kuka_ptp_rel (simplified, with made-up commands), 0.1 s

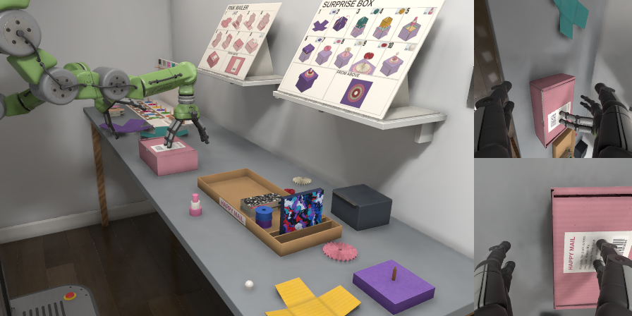R joints -19 33 41 23 139 120 -22, 616 -16 81, -2 0 -100, -100 0 2, 126, tips 19 -75 146, 18 76 146, -18 76 145, -18 -74 147. L joints -14 -55 59 113 19 -91 -143, 440 140 147, 67 -3 -75, 74 -4 67, 126, tips 19 74 147, 18 -74 147, -18 -74 147, -18 75 147. Torso joints 704. Base. Camera 65 -1411 533, 46 83 -33, 88 -48 1

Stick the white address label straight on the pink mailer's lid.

; hold
